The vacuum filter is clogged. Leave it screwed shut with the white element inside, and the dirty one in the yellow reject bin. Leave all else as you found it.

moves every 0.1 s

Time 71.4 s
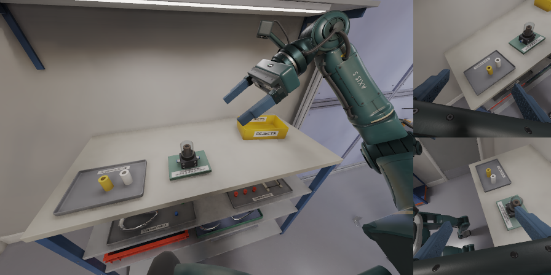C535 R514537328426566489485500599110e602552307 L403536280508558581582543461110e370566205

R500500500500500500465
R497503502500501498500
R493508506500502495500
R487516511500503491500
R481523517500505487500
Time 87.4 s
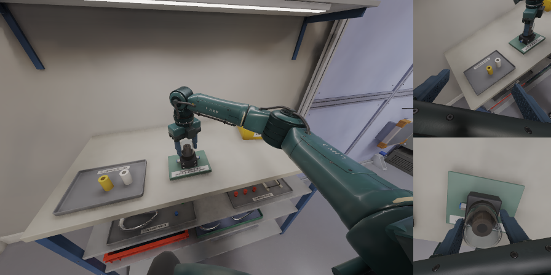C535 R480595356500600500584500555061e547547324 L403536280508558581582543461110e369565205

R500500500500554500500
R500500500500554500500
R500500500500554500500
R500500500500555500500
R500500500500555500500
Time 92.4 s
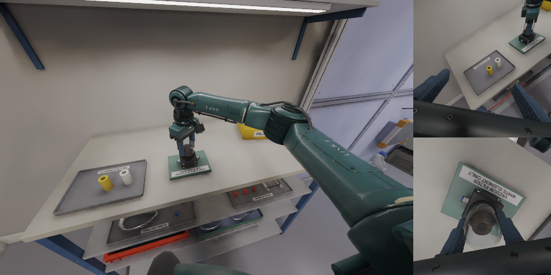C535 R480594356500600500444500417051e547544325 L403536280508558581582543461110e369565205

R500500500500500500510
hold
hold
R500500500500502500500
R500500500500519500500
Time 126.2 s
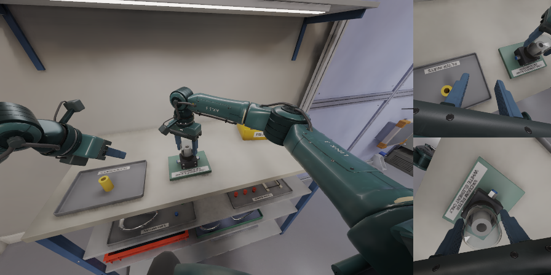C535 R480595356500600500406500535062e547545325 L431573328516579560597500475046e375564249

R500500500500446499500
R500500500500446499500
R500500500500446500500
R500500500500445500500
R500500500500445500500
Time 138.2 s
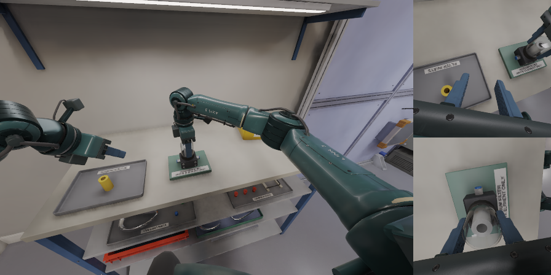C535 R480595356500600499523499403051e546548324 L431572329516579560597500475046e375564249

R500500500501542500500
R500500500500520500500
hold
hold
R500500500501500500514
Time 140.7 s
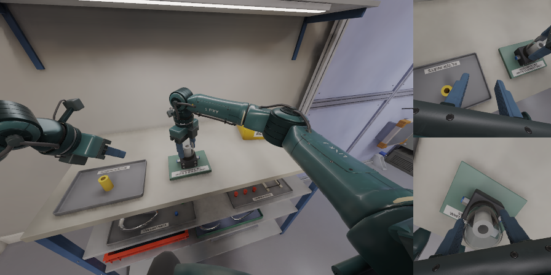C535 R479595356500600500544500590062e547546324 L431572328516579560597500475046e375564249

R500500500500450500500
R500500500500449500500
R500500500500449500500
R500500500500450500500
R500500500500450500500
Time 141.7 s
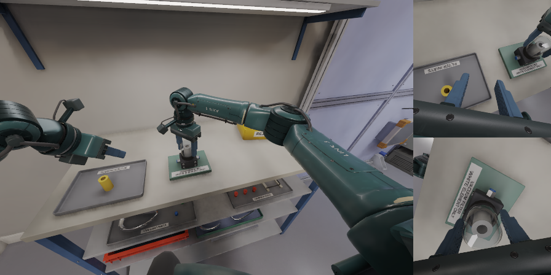C535 R480595356500600500418500557062e547545325 L431572329516579560597500475046e375564249

hold
hold
hold
R500500500500504500500
R500500500500522500500
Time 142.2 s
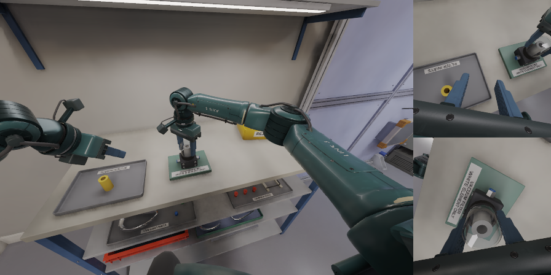C535 R480595356500600500419500559051e547545325 L431572328516579560597500475046e375564249

R500500500500540500500
R500500500500548500500
R500500500500550500500
R500500500500550500500
R500500500500550500500
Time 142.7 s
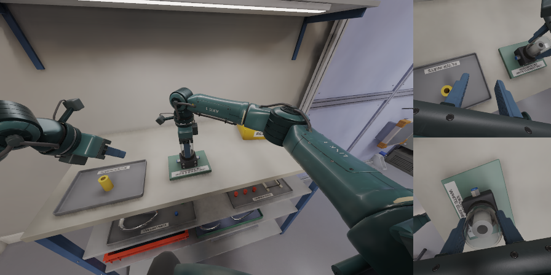C535 R480595356500600500492500600051e547545325 L431572329516579560597500475046e375564249

R500500500500551501500
R500500500500550501500
R500500500500550500500
R500500500500551501500
R500500500500550501500
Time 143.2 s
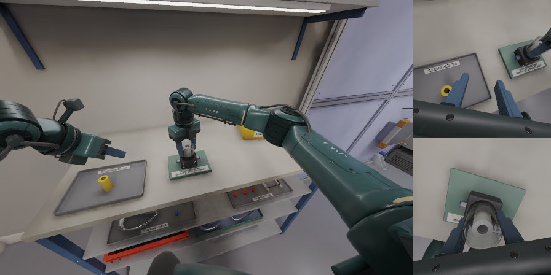C535 R480595356500600500578500563051e547546324 L431572329516579560597500475046e375564249

R500500500500550501500
R500500500500550501500
R500500500500550501500
R500500500500551501500
R500500500500551501500
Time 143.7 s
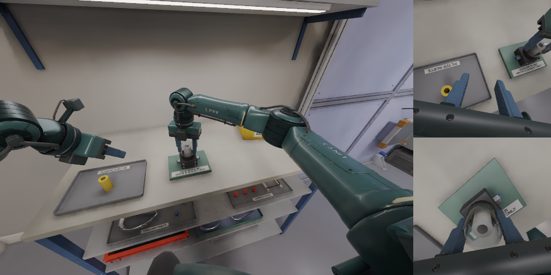C535 R480596356501600500596499472051e547547324 L431572328516579560597500475046e375564249

R500500500500550501500
R500500500500549501500
R500500500500545501500e500506500
R500500500500541501500
R500500500500534501500
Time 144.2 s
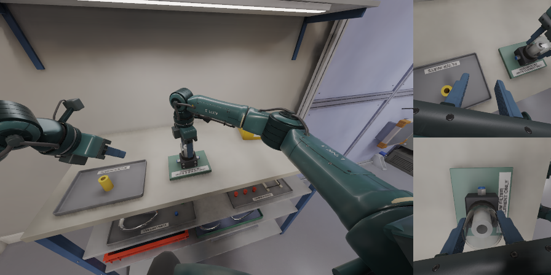C535 R480596356501600500540499408051e547549324 L431572329516579560597500475046e375564249

R500500500500527501500
R500500500500521501500
R500500500501516501500
R500500500501510501500
hold
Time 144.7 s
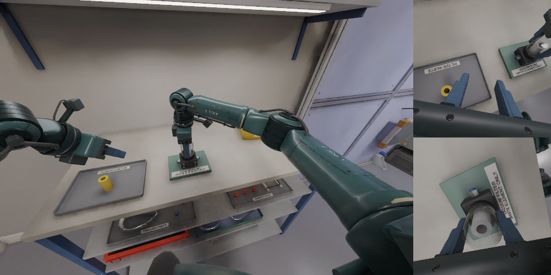C535 R480596356500600500508500400051e547549324 L431572328516579560597500475046e375564249

hold
R500500500500502500524
hold
hold
hold
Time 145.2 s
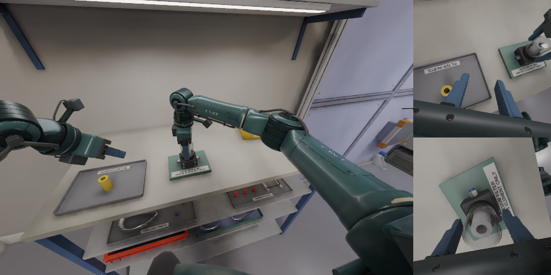C535 R479596356500600500506500400074e547549324 L431572329516579560597500475046e375564249

hold
hold
R500498500
R500492500500497500500
R500485500500493500500
R500474500500489500500
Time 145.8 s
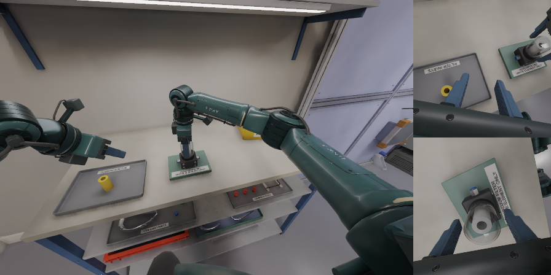C535 R479592356500600500511500401075e547547324 L431572328516579560597500475046e375564249

R501466499500485500500
R503466496502484500500
R505471493504485501500
R507479490507487502500
R509485487510489504500
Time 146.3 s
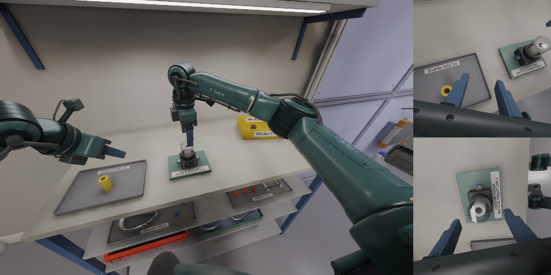C535 R482576354498600506537507408075e551540325 L431572329516579560597500475046e375564249

R511490485512491505500
R512492483513491505500
R513493481513491505500
R513493481513491506500
R513494481513491506500
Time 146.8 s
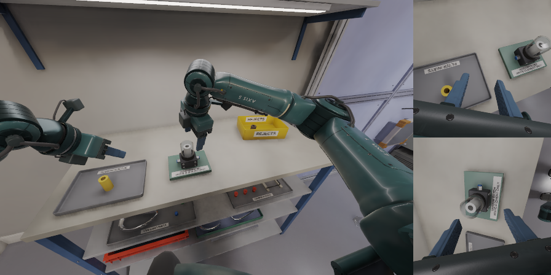C535 R488571344484594529551533421075e569540323 L431572329516579560597500475046e375564249

R513493481513491505500
R512493481513491505500
R511493482512492505500
R509495486509494504500
R506496490506495503500
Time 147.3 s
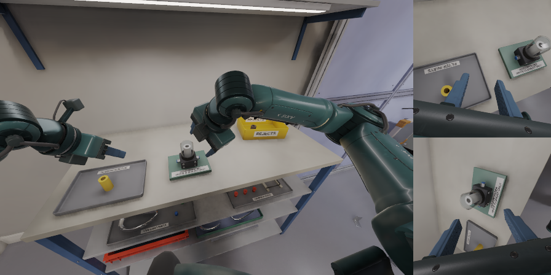C535 R494567334469583547557555440075e583542319 L431572328516579560597500475046e374564249

R503498495503497501500
R501500498
hold
hold
hold
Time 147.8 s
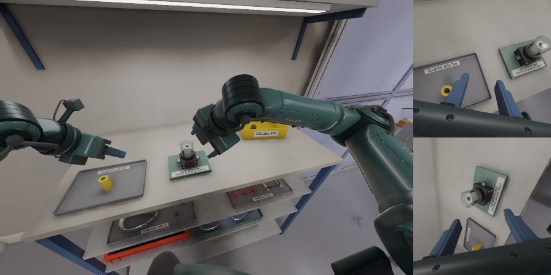C535 R495567333467581548558557443075e585542318 L431572328516579560597500475046e375564249

hold
hold
hold
hold
hold
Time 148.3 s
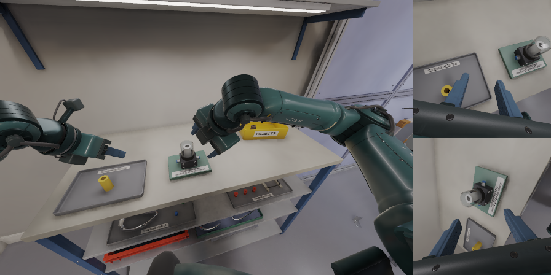C535 R495567333467581548558557442075e585542318 L431572329516579560597500475046e375564249

done
